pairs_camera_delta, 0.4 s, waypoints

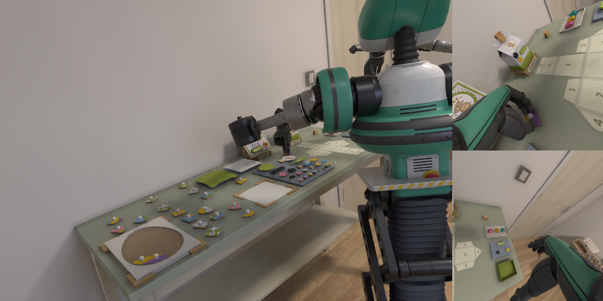R 659 -302 1439, 17 94 28, 16 -31 94, 96, tips 15 -12 123, 21 106 124, 4 106 125, -13 107 122, -28 104 102. L 295 3 1519, 17 95 27, 1 28 -96, 17, tips 15 -31 124, 24 -63 125, 6 -63 126, -10 -41 65, -21 -39 59. Base. Camera 1354, -17 -94 -28

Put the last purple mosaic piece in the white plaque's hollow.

R: position x=-1 y=+0 z=+1 | L: position x=+0 y=+1 z=+0 rotation rx=+0.3 ry=-0.2 rz=+0.6 grip=-10 thumb thumb_x=+0 thumb_y=-5 thumb_z=+0 index index_x=+0 index_y=+4 index_z=+0 middle middle_x=+0 middle_y=+7 middle_z=+0 ring ring_x=+0 ring_y=+0 ring_z=+0 little little_x=-1 little_y=+0 little_z=-1 | base forward=+0 left=+0 turn_left=+0.0
